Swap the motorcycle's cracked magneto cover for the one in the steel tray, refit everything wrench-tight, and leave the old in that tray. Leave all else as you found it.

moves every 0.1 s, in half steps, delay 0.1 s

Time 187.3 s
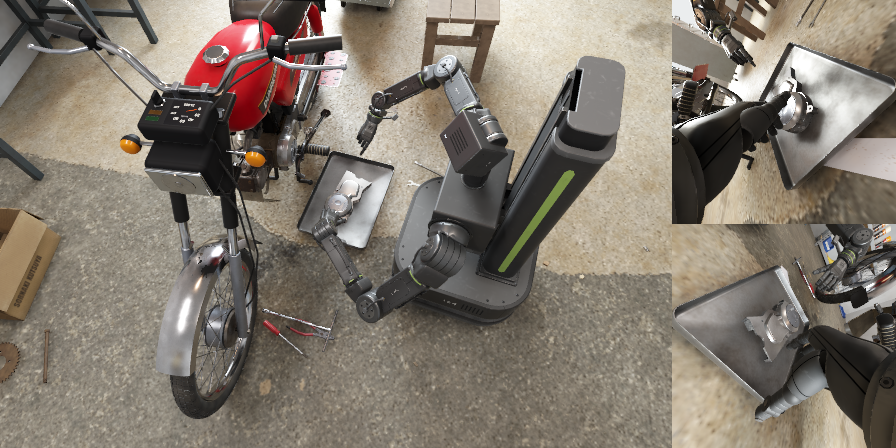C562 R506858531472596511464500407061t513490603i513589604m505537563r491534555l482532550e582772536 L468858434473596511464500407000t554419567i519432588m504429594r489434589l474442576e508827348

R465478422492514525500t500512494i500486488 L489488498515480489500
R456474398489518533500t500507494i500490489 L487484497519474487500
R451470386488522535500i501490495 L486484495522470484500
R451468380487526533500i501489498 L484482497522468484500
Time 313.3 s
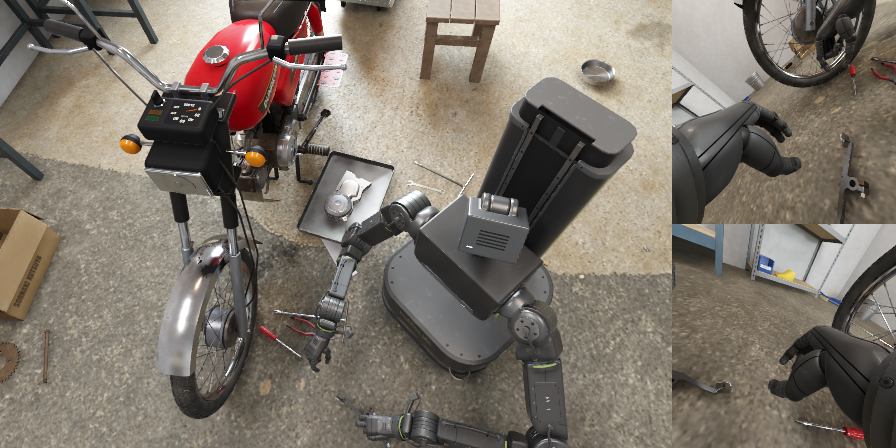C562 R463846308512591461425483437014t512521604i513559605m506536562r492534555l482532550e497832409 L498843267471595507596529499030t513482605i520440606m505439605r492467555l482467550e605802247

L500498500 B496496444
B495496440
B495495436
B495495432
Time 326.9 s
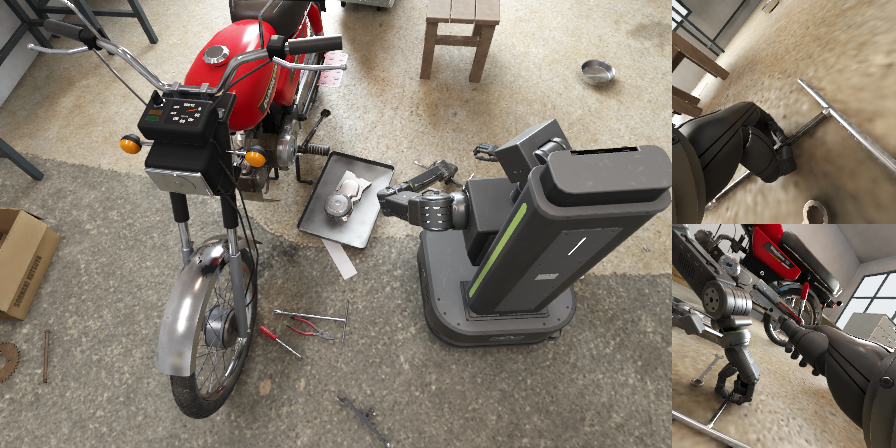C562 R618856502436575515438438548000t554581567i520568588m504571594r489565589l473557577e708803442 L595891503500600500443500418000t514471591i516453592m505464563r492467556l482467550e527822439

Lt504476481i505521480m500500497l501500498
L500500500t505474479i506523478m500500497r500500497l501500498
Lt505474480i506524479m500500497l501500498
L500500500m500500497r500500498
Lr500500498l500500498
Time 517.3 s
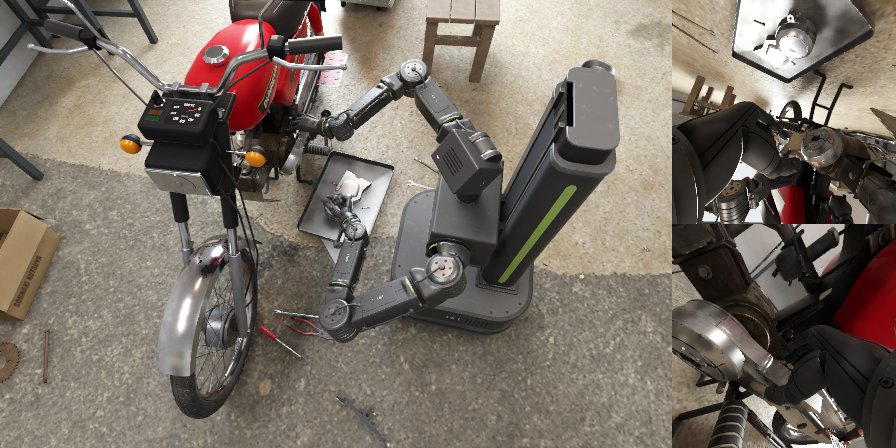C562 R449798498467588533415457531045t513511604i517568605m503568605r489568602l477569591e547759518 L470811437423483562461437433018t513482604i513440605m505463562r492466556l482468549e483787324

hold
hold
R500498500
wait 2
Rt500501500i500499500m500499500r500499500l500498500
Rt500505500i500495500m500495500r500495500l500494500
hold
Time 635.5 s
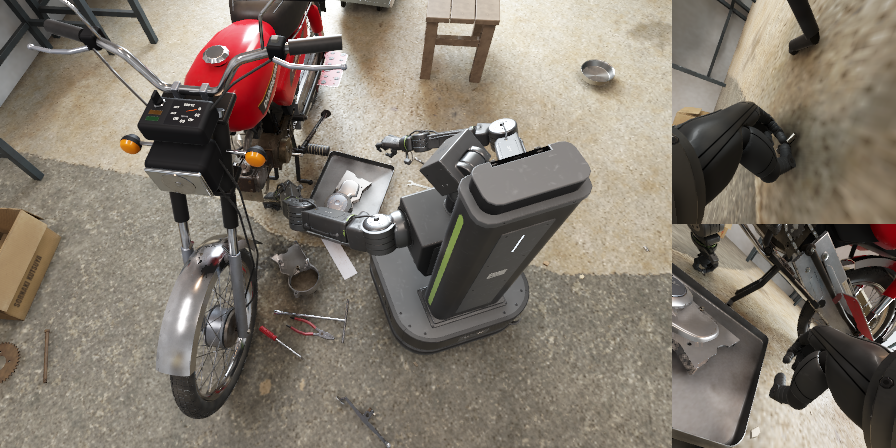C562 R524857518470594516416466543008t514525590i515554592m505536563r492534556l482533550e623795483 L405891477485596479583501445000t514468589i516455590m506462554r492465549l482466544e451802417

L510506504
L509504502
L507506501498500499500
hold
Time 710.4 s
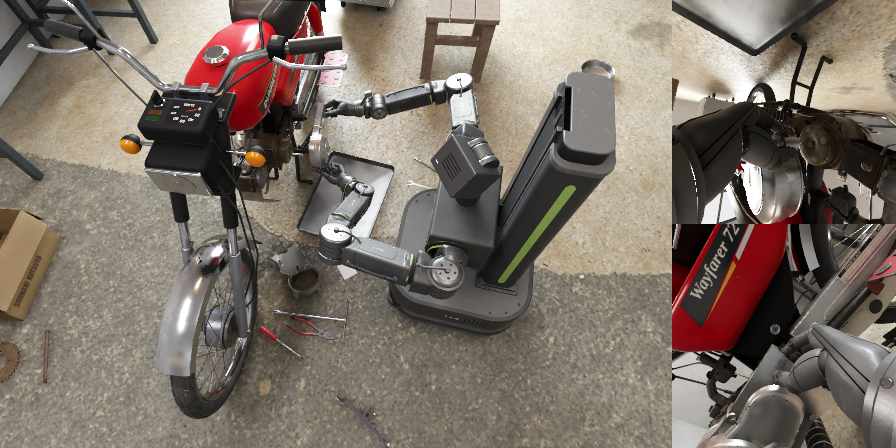C562 R470792517425486435434510574004t513533603i520551605m506547605r491537547l481535543e590782524 L463809467412468536493434425002t514469603i514445604m505462553r492464547l482465543e480770374

R488502505500506500500 L483496507500504500500e497514492
R475502507500510500500 L467496511499506502500e493522483
R460504510499512502500 L444498515500508503500
R451504510500512503500 L432500517500510506500
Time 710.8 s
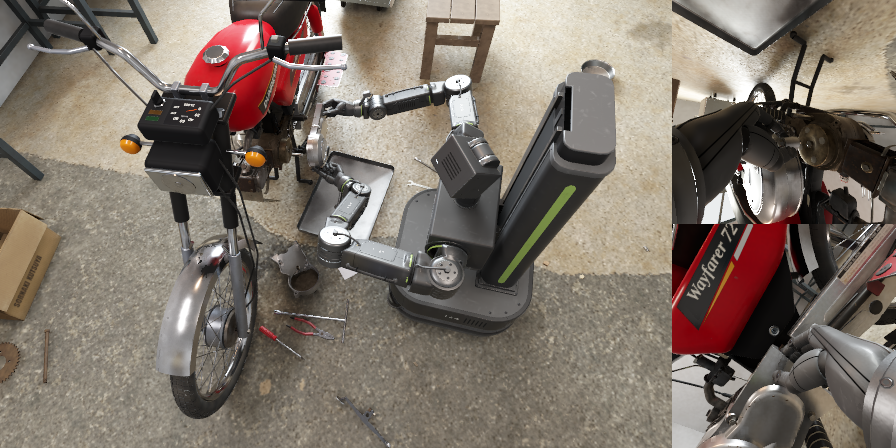C562 R468792518423486437436510576004t513533603i520552605m506547605r491537547l481535543e589783524 L459809468413468538492434425002t514469603i514445604m505462553r492464547l482465543e479771373

R447506512500512506500 L425502519502510507500
R447508512500512506500i498487495 L426502518501510508500
R451512513500510506500 L435504517500508506500
R458516511502508504500 L447508515500506506500
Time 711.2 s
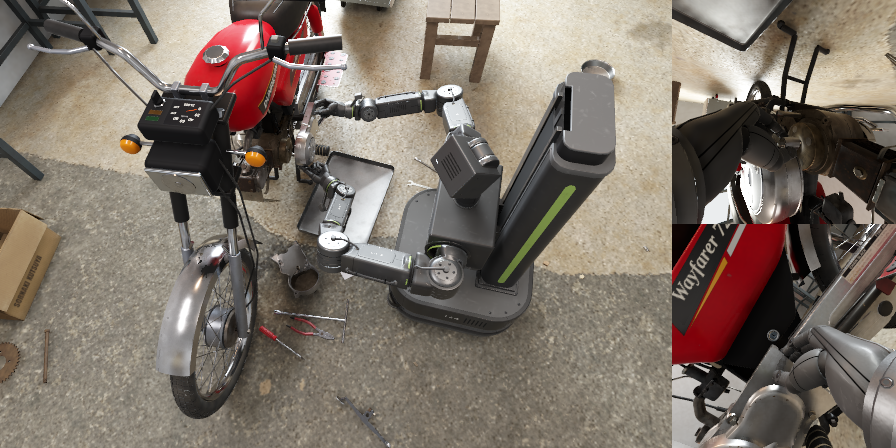C562 R459793520420483442440508580003t513533603i520551605m506547605r491537547l481535543e582792523 L447810471416465542490435425002t514469603i514445604m505462553r492464547l482465543e479774370

R471520512502506504500 L463512515502506504500
R479524511500506503500 L475518513
R488530511 L488522514500502503500
R492532512500504500500 L494524513
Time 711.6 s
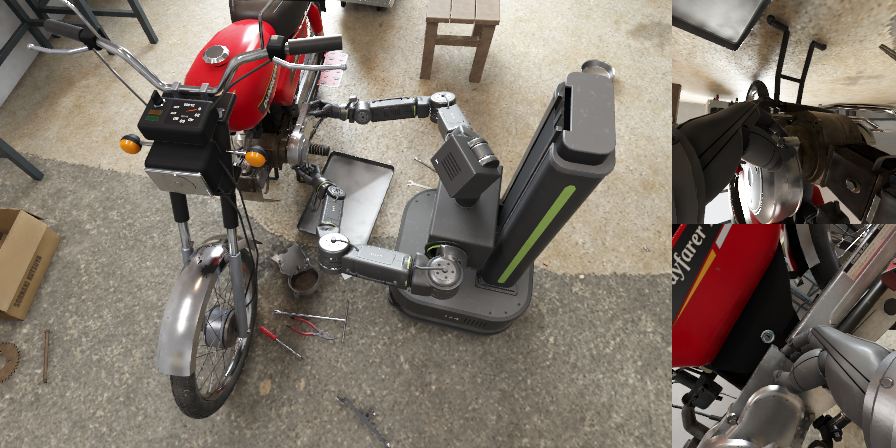C562 R455795522420482443442506581003t513533603i520551604m506547605r491537547l481535543e577798521 L441812473418463544489435425002t514469603i514445604m505462553r492464547l482465543e479778371

R495530509 L498524511
R496524507 L498520509
R495520503 L498516506500502500500
R495516503500504500500 L495510506
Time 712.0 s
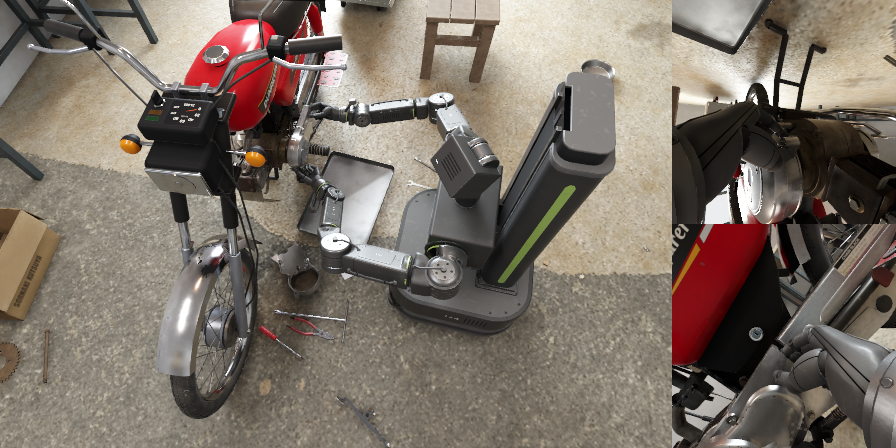C562 R454800523419482444442506581003t513533603i520551604m506547605r491537547l481535543e576798521 L440817474418463544489435425002t514469603i514445604m505462553r492464547l482465543e480782373

L496506505
L499502504499502502500
Ri498488496m498484489
hold
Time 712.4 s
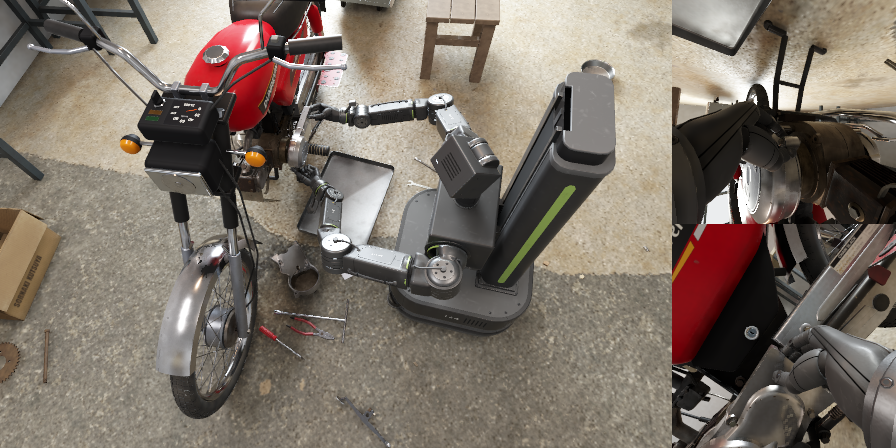C562 R454802524419481444443506582003t513533603i520551604m506547605r491537547l481535543e575799520 L440818475419463545488435425002t514468603i514445604m505462553r492464547l482465543e481784373

hold
R494504500500506497500 L496500502498502499500
R492506501500510494500 L490500502498506496500e499496504
R490506499498512496500 L482500503498510496500t503464475i512551457
R491504498500512497500e494524489 L478498504498510499500
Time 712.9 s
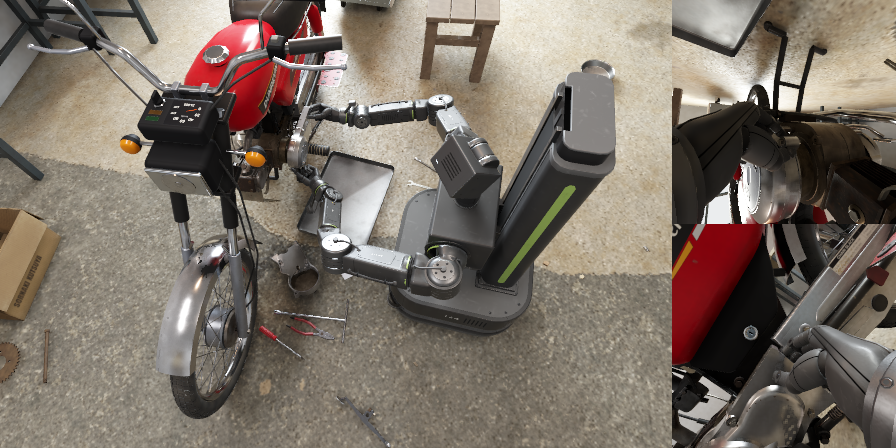C562 R454802524418482446444507583004t512533603i521551604m505547605r491537547l481535543e575801520 L439819475419464547487434426002t514468603i514445604m505462553r492464547l482465543e481784373

R493504496500512500500e491508495 L476496503500510500500
R494504495500512500500e492496501 L476498503500510500500
R492504493500512500500e490492502 L480498501500510500500
R494504495501510498500 L483498501500508500500
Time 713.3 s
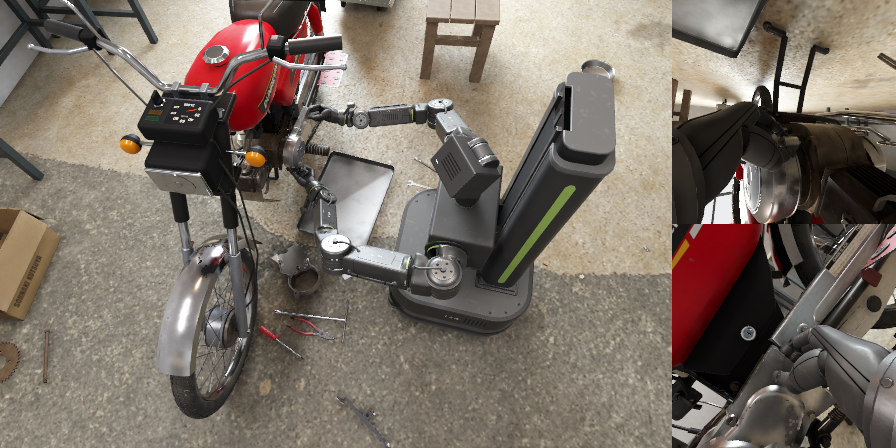C562 R453802524415483450449508585004t513533603i521551605m505547605r491537547l481535543e575803519 L436819476422465551482434427002t514468603i513445604m505462553r492464547l482465543e480784372

R495502496501508498500 L490498502
Rt501520491
L499498502t503465477i512551457
hold
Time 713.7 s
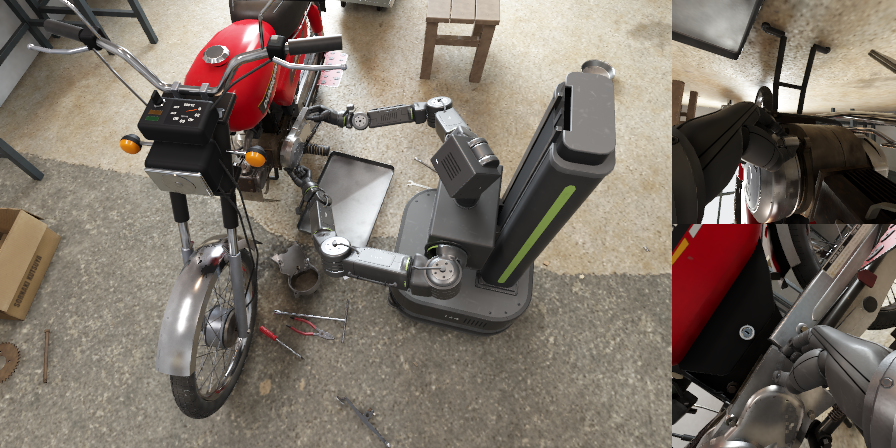C562 R452803524413483454452508588004t513533603i521551605m505547605r491537547l481535543e574802519 L433819476424465555478434428002t513468603i513444604m505462553r492464547l482465543e481786372

hold
R496504499
R496506499 L500498500
R493508499
hold
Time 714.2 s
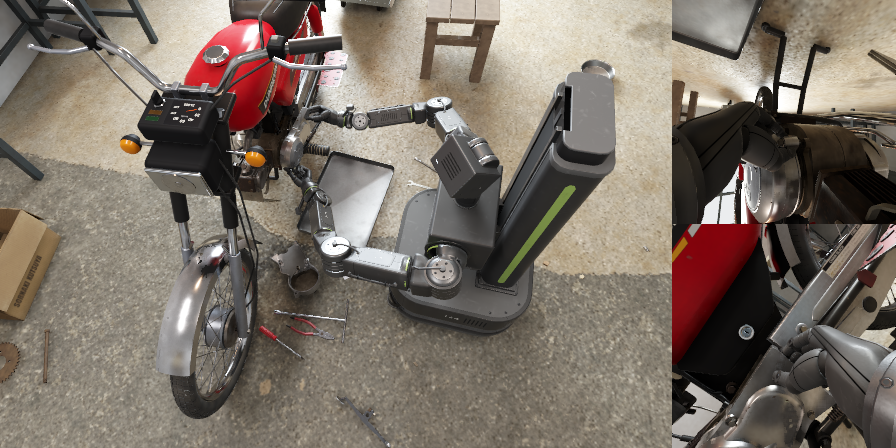C562 R452803524413483454453508588004t513533603i521551605m505547605r491537547l481535543e574802519 L433820476424465555478434428002t513468603i513444604m505462553r492464547l482465543e481786371

hold
R496502499
hold
hold
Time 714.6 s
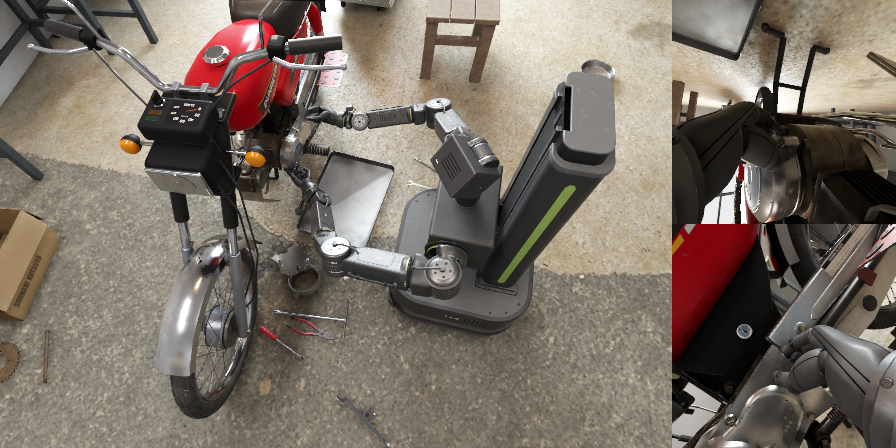C562 R452804524413483454452508588004t513533603i521551605m505547605r491537547l481535543e574803519 L433820476424465555478434428002t513468603i513444604m505462553r492464547l482465543e481786371

hold
Rt500515494i498490497m499487492
Rt500505498i499496499m500495497
Rt500499500i500501500m500501500
Rt500499500i500501500
Rt500498500i500501499m499501499
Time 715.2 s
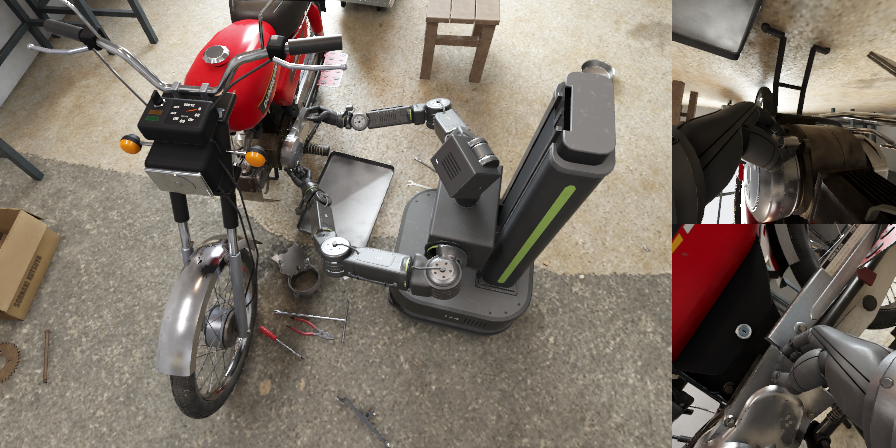C562 R451804524413483454453508588006t513532603i521553605m506548605r491537547l481535543e574803519 L433820476424465555478434428002t513468603i513444604m505462553r492464547l482465543e481786371

Rt500497500i500501499m499501499
Rt500493501i500504500m499507500r500499501l500500501
R500498497t500491501i499506501m500509500r500500503
Rt500490501i499506501r500499504l501498504
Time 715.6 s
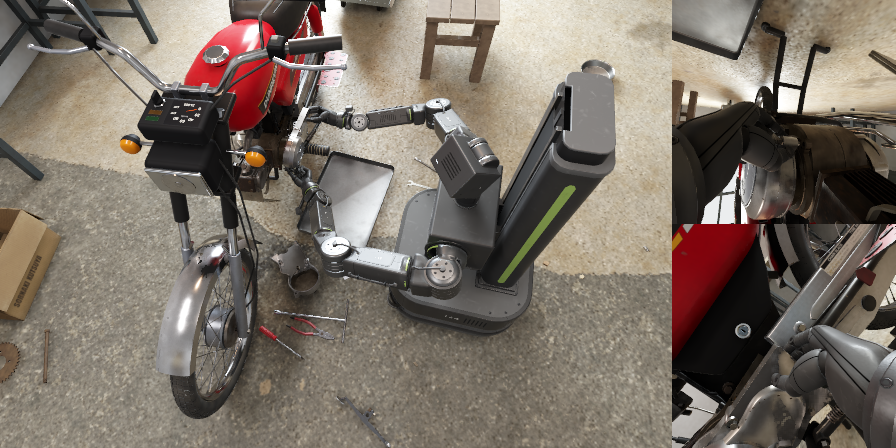C562 R451804524412483455453508588012t513529603i521556605m505551605r491537547l481535543e573803519 L433820476424465554479434428001t511467602i513444604m505462553r492464547l482465543e481786372

Rt500494500i499505500r500498506l501498505
Rt500499501m500505501
Rt500501500r500500502 Lt507467478i513552456
Rm500505501r500500502l500500501
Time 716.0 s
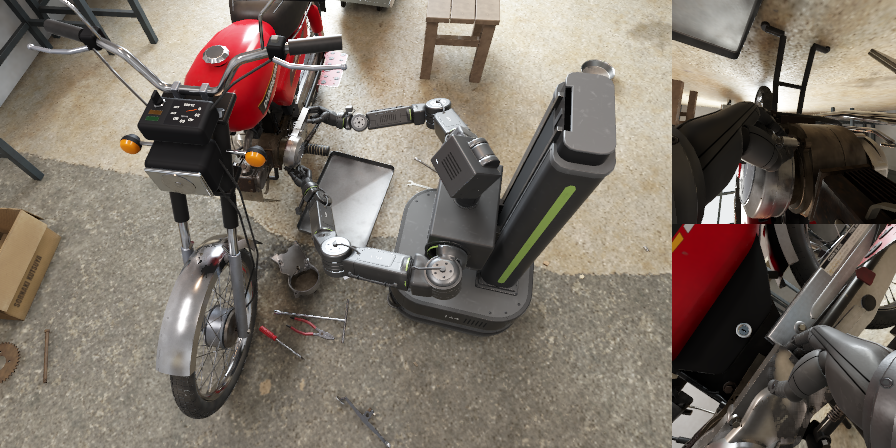C562 R451804524412483455453508588027t513520604i519562605m505556604r491535552l482533547e573803519 L433819476424465554479434427001t510467602i513444604m505462553r492464547l482465543e481786372

Rl500500501
Rm500505501
Ri501500500l501500501 L500498500
Rm500505501
Ri501499501m500505502
Ri501499501m500506502
Ri501499501
Ri500499500
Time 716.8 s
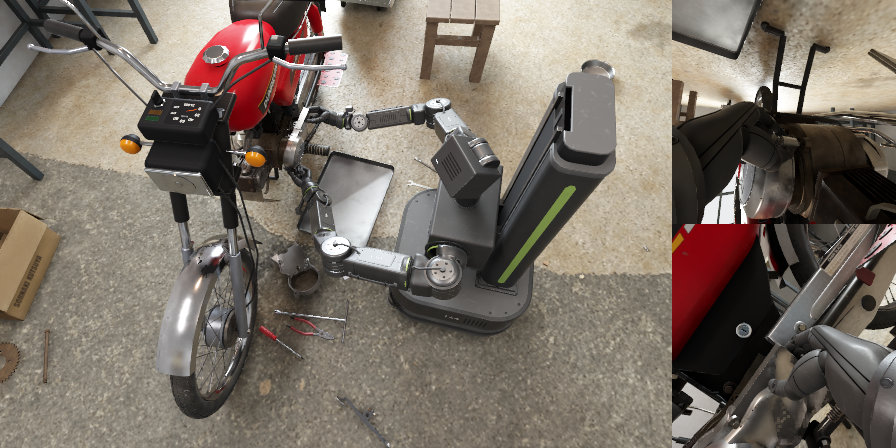C562 R451804524412483455454508588026t513521604i520562606m506557605r491534555l482533549e573803519 L433819476424465554479434428001t511467602i513444604m505462553r492464547l482465543e481786372

Rt500504500i500493499m500496500
Ri500492499m500495500
Rm500495500
Rt500498500i500495500m500494500
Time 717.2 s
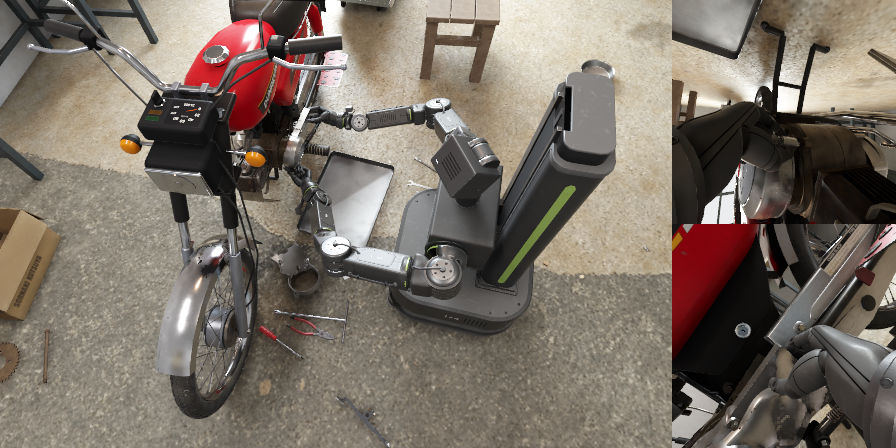C562 R451804524412483455454508588019t513523604i520556605m506554606r491534555l482533549e573803519 L433819476424465554479434428001t511467602i513444604m505462553r492464547l482465543e481786372

Ri499500500m500494500
Ri500501500m500494500
Rm500494500
Rm500494499 Lt508467479
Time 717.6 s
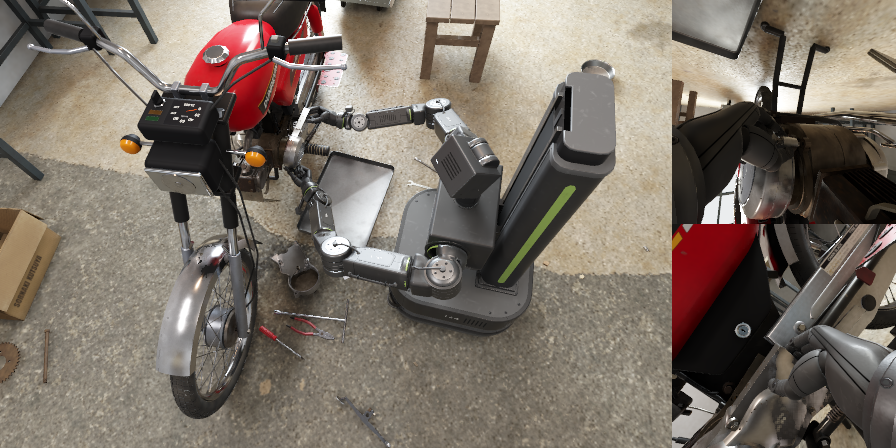C562 R451804524412483455453508588018t513521604i520555605m506548606r491534555l482533549e573803519 L433819476424465554479434428001t511467602i513444604m505462553r492464547l482465543e481786372

Rt500506499i500497499m499497498
Rt501512497i499494498m499497497r500500498l500500498
Rt501516496i499493498m499497497
Rm500496498r500500498l501500498
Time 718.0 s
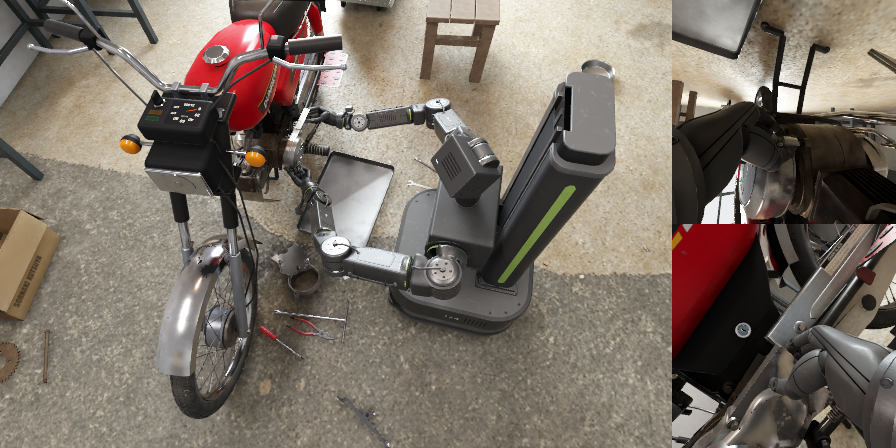C562 R451804524412483455453508588012t513524604i519552604m505545604r491534554l482533549e573803519 L433819476424465554479434428001t512467602i513444604m505462553r492464547l482465543e481786372

Rm500494498r500500498l501501498
Rt501512496i500495499m500493497r500500498
Rt501514496i500494499r500500498l500500498
Rt502517495m499492496r500500498l500500498
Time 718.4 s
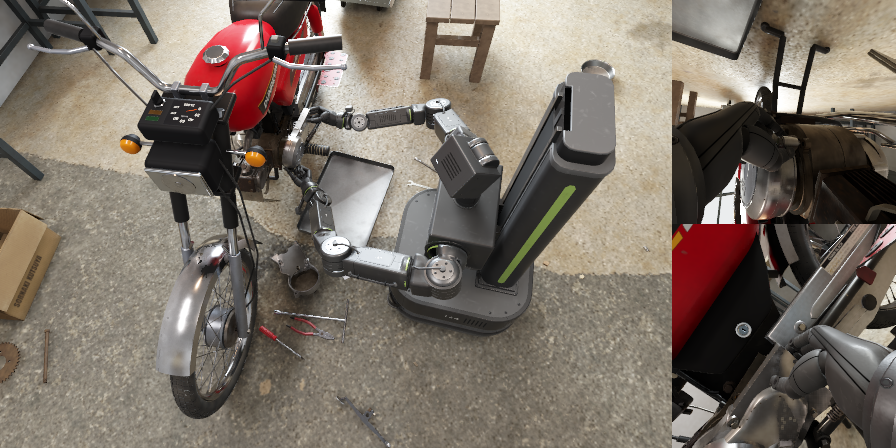C562 R451804524412483455453508588009t513526603i519551604m506544605r491534552l482534546e573803519 L433820476424465555479434428001t512467602i513444604m505462553r492464547l482465543e481786372

Rt502518494i499494498r500500498
R500498500500502500500r500500498l500500498
Rr500501498l500501498
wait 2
R500496500500502497500r500501498
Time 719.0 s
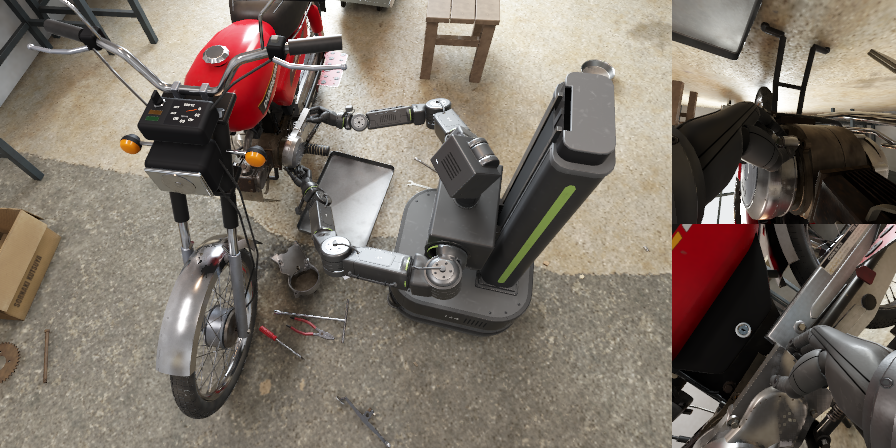C562 R451804524412483455453508588008t513526604i519550604m506544605r492535549l482534543e573803519 L433820476424465555479434428001t512467602i513444604m505462553r492464547l482465543e481786372

R497492500t501514495i500496499m499494496 L501496498500500497500
R496488499500502494500t501511497i500498500m499495498 L501494498500500494500
R494486500501500493500 L501492498501500493500
R494486500502500491500t501513496i500497499m499495497 L501490498502498491500
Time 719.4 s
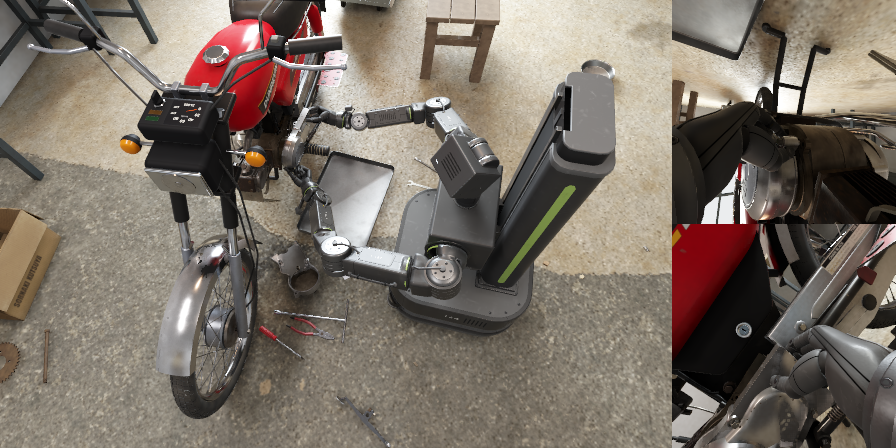C562 R451804524412484455453509588009t513526604i519551604m506544604r492536547l482535543e573801519 L433820476423466555478434428001t512467602i513444604m505462553r492464547l482465543e481786372

R494486500502500491500t501513496 L501490498502498491500
R494484498502502491500t501515495i499495498m499494496 L501490498502500491500
R496484499501502490500t502517494i499494499m499493496 L501492498502500491500
R496486499 L501492498501500493500
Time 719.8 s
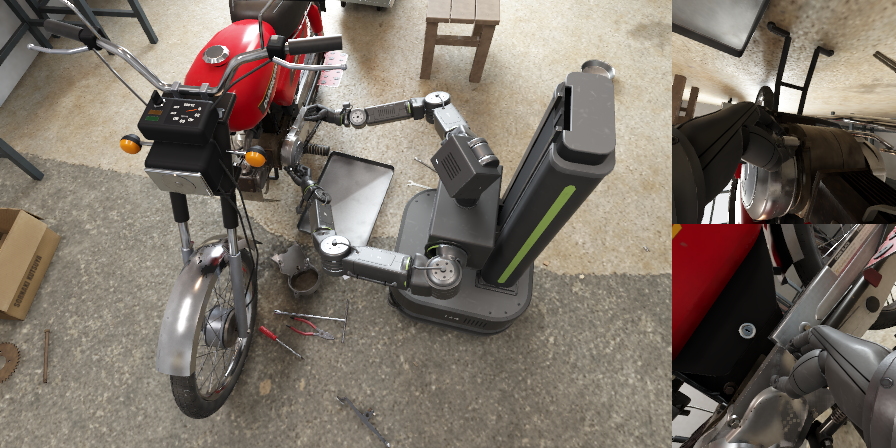C562 R450802524412489454453511588009t513526604i519551604m505544604r492536547l482535543e572797521 L433819476421470554475436428001t512467602i513444604m505462553r492464547l482465543e480784371

R497490500501500493500t502517494
Ri499493498 L501494498500500497500
hold
R500496500 L501496498501500498500
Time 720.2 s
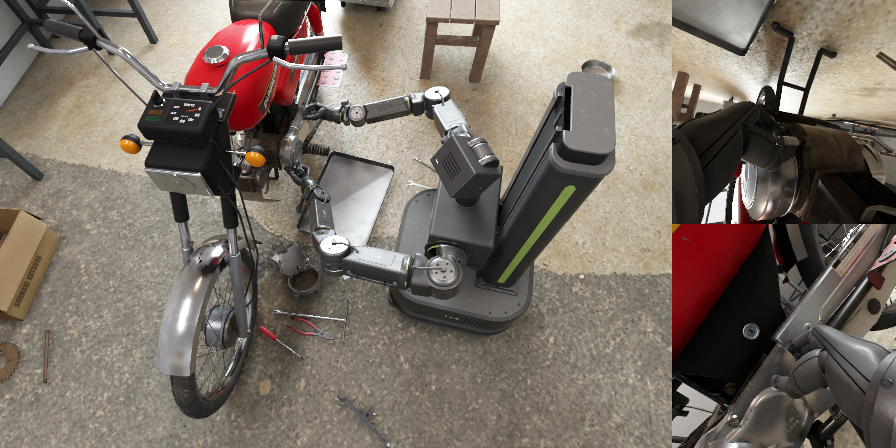C562 R449801523412493454453513587009t512527603i519551605m505544604r492536547l482535543e572793522 L433818476420473554473437428001t513467602i513444604m505462553r492464547l482465543e480783371

hold
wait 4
L501494498
hold
hold
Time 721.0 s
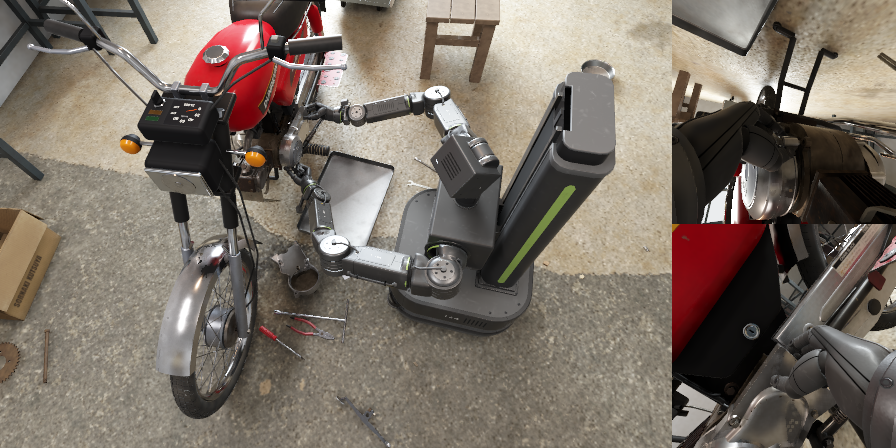C562 R449801523412493453453513587008t512527603i519551604m505544604r492536547l482535543e572792522 L433818476420473554472437427001t512467602i513444604m505462553r492464547l482465543e480783371

L501496498
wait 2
L501496498502498501500
R497498500
R493498502502500501500 L500498500502496501500
R492498503502498501500 L500498500502496501500
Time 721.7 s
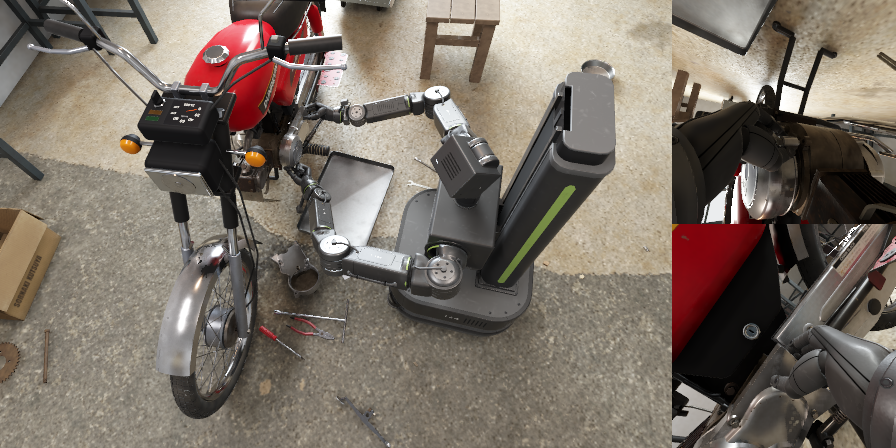C562 R449801524412493453453513587008t512527603i519551604m505544604r492536547l482535543e572792522 L433818476420473553473437427001t512467602i513444604m505462553r492464547l482465543e480783371

R492498503503496503500 L499498502502496501500
R490498505 L499498502502496501500
R492498503502498501500 L497498500502496501500
R492498503 L500498500502496501500
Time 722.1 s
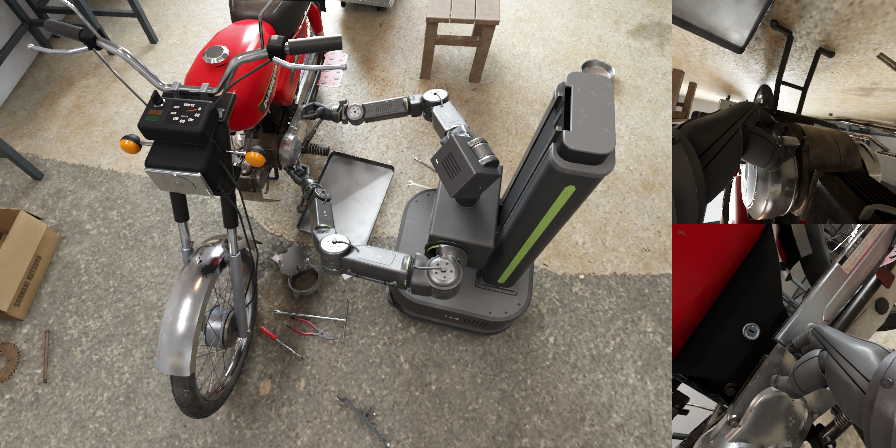C562 R447801524413493451450511586008t512527603i519551604m505544604r492536547l482535543e570795521 L432818476419472551475437426001t512467602i513444604m505462553r492464547l482465543e480783372

R496496502502500501500
R497496500t501517494m500494497 L501496498502498501500
hold
hold
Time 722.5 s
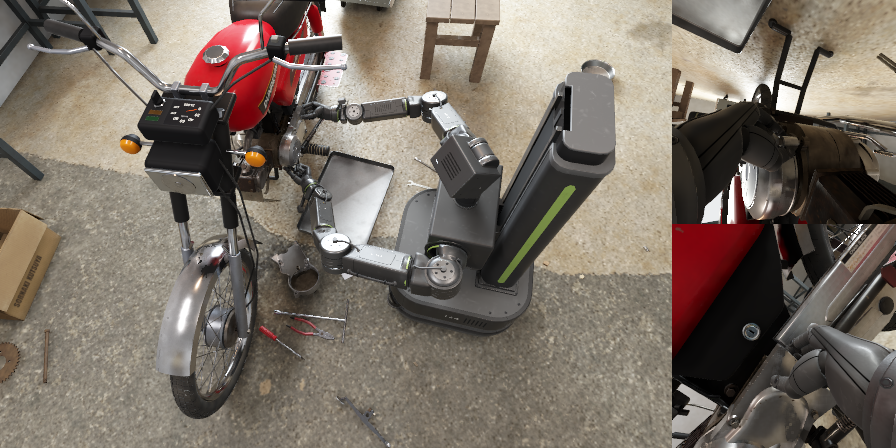C562 R446801524414492450449511585008t512526603i519551604m505544604r492536547l482535543e569796521 L432818476418471550476437426001t513467602i513444604m505462553r492464547l482465543e480783373

hold
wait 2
R499498502500500500500
R496498502 L500498500502498501500
R495498503500498500500 L500498500502496501500
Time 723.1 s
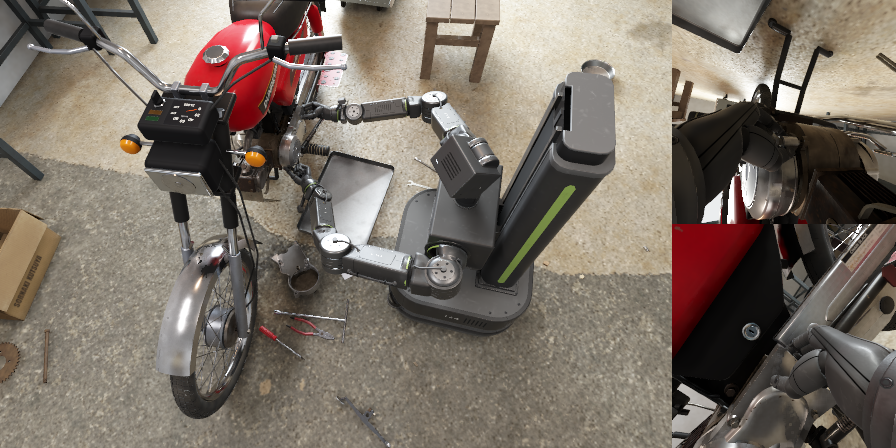C562 R446801524414492450449511585008t512526603i519551604m506544604r492536547l482535543e569796521 L432818476418471550477437426001t512467602i513444604m505462553r492464547l482465543e480783373

R495498503
R495498503502498501500 L501496498500496500500
R501496498502502501500 L500496500
hold
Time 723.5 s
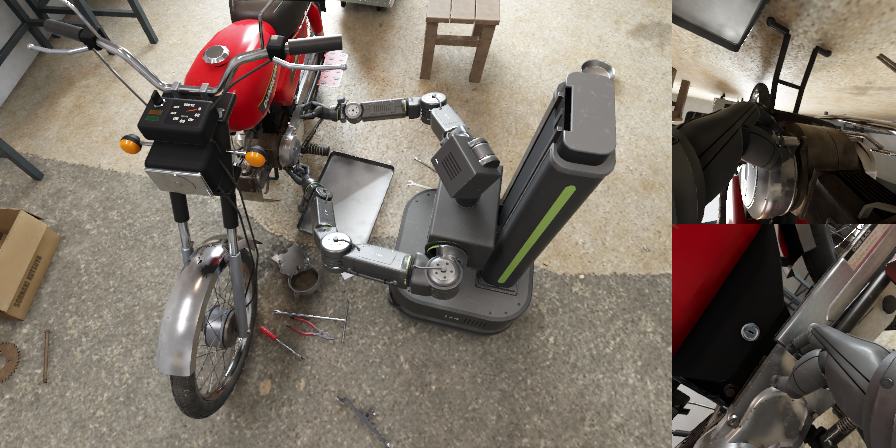C562 R446801525415492448447512584008t512527603i519551604m506544604r492535546l482534542e569797520 L432818476417471548478437425001t512467602i513443604m505462553r492464547l482465543e481783373

hold
hold
hold
hold
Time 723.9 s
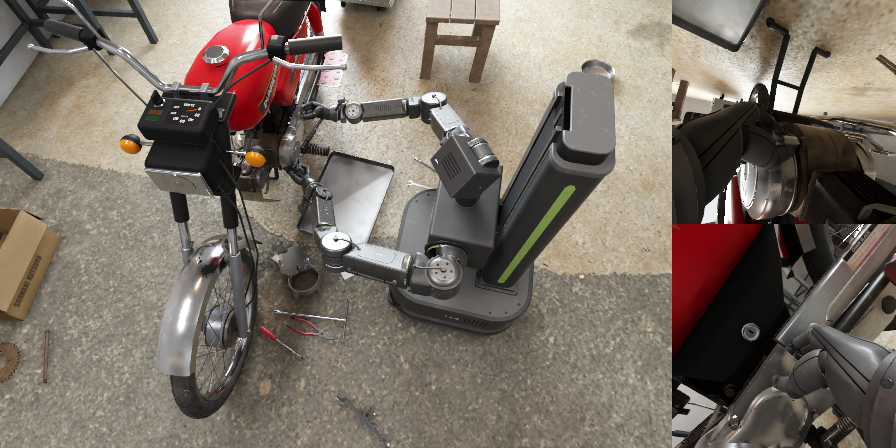C562 R446801525415492448448511585008t512527603i519550604m506544605r492536546l482535543e569797520 L432819476417471548478437425001t513466602i513443605m505462553r492464547l482465543e481783374

R500496503t501513496i500496499m499497499r500501500
R500496506t501510497i501498500m499498500
R502496510t501508498m499499500
R502496513t501507498i501499500m500498499
R504496517t501506498 L501496498
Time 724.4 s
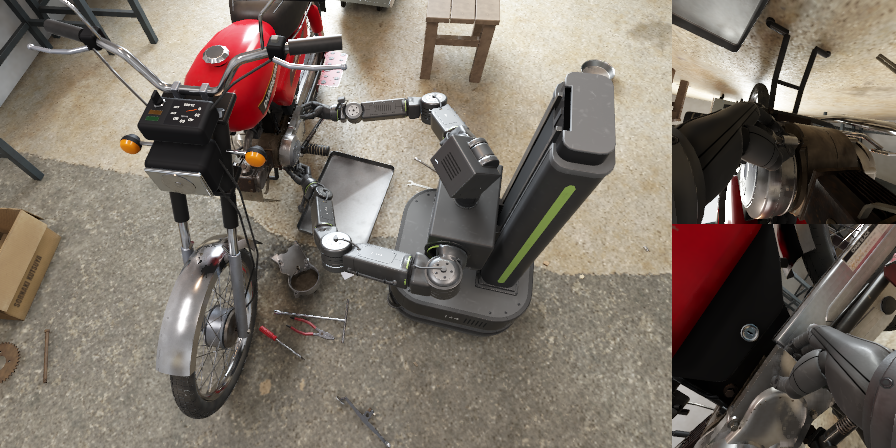C562 R446801525415492448448511584009t511526604i519551605m505544606r492536546l482535543e569797520 L432818476417471548479437425001t513466602i513442605m505462553r492464547l482465543e481783374

R503496518t501506498i501500499m500499499
R503494518i501502500m500501500r500500501
R504494517t501506499i501504501l500500501 Li514553456
Rr500499501
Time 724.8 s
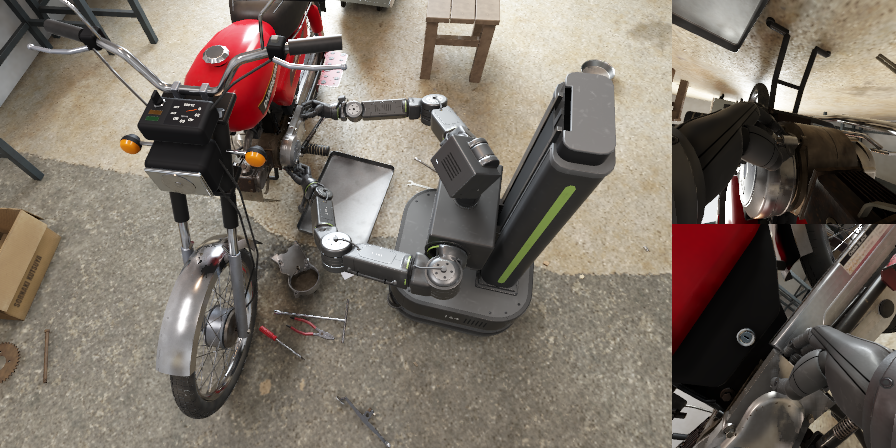C562 R446801527415492448448511585009t511524604i519548603m505542605r492536547l482535543e569799520 L432818476417471548479437425001t513466602i513442605m505462553r492464547l482465543e481783374

Rt502506499
Rr500500501
R499494504l501500501 L500496500501500498500
Rr500500501
hold
Rt502506499
hold
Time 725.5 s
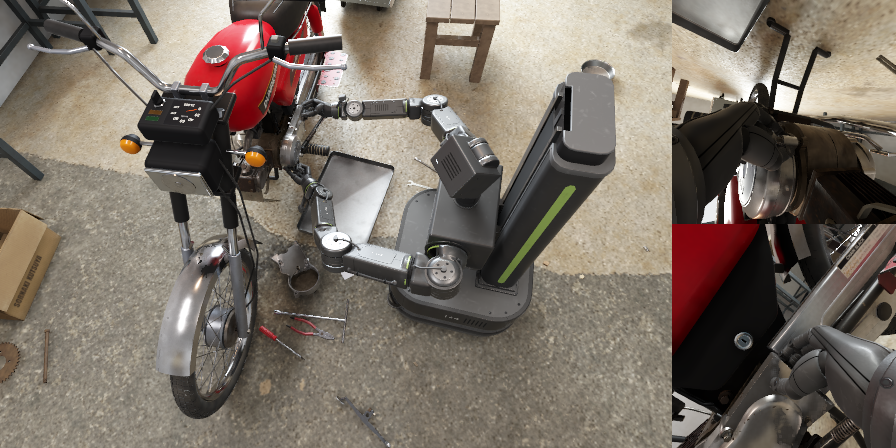C562 R447801528414492449448511585010t511524604i519549604m505543605r492535549l482535544e569799520 L432818476417472548478437425001t512466602i513442604m505462553r492464547l482465543e481783374

hold
R502494504
R503494503
R506494505
R506494508
R506494511t502507498i500501500m500498499
R505494512
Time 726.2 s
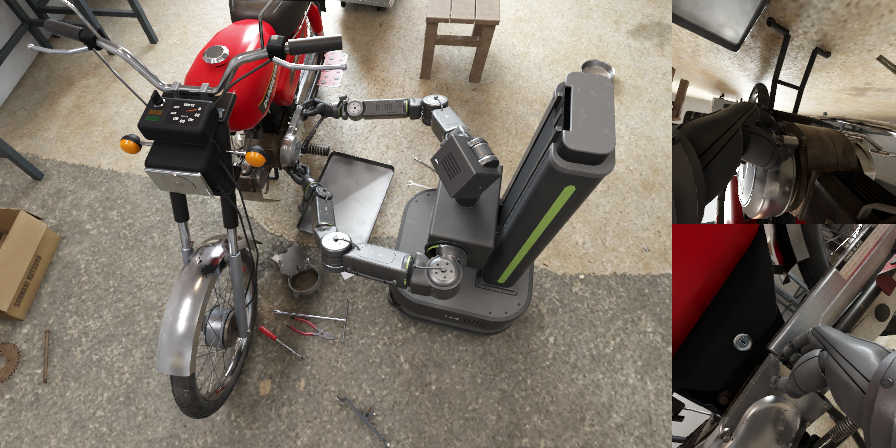C562 R447801529414492449448511585010t512525604i520551605m505545606r492535549l482535544e570799520 L432818476417472548478437425001t512466602i513442604m505462553r492464547l482465543e481783374

R505494515
R504494514
R502494513i501500501m500495498
R501496511t501504500i500498500
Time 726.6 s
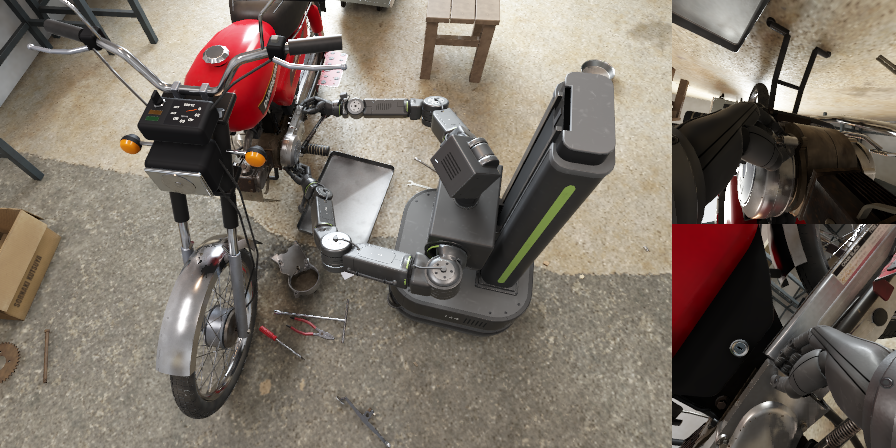C562 R448801531414492449448511585009t513527603i519551604m505545606r492535549l482535544e570801519 L432818476417472548478437425001t512466602i513442605m505462553r492464547l482465543e481783374

Rt501502500i500499500m499496498r500500501l500499501
R500498503m499498499
Rt501503500i500499500r500499501
Rr500499501l500500501
hold
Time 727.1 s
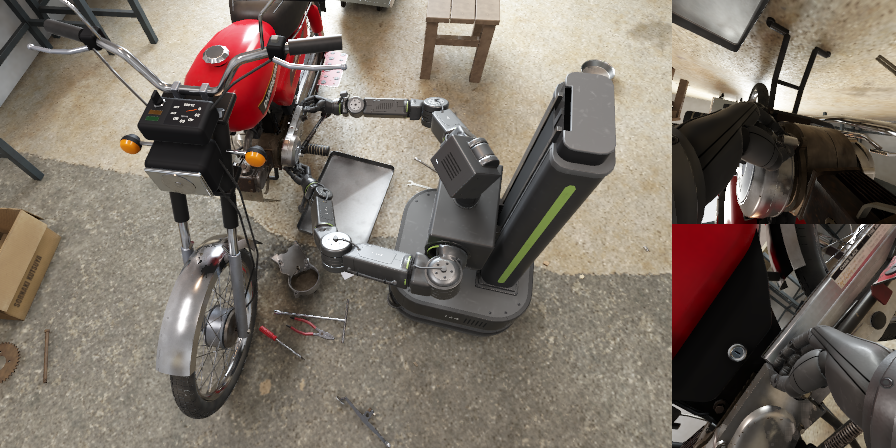C562 R448801532414492449449511585006t513527604i520550605m505542605r492535550l482534545e570801519 L432818476417472548478437425001t512465602i513442605m505462553r492464547l482465543e481783374

Rt500504499i500499500m500499500
Rt500504499i500499500
Rt500505499i500498500m500498500l500500499
Rt500502500i500499500
Rl501500500
Rt500502499i500499500m500497499
